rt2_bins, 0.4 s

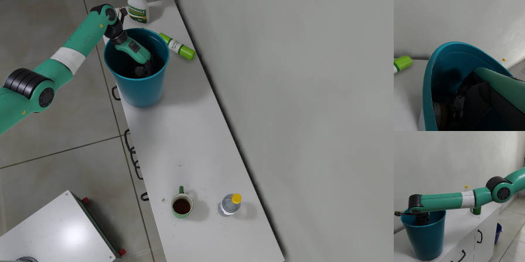R 805 226 151, -3 2 -100, 36 -93 -3, 37, tips 22 27 153, 30 83 154, 6 86 154. Camera 434 -419 1161, 33 26 -91, 75 -65 9

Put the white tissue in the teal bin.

0 127 128 155 124 134 127 142 128 121 128 128 137 128 128 135 128
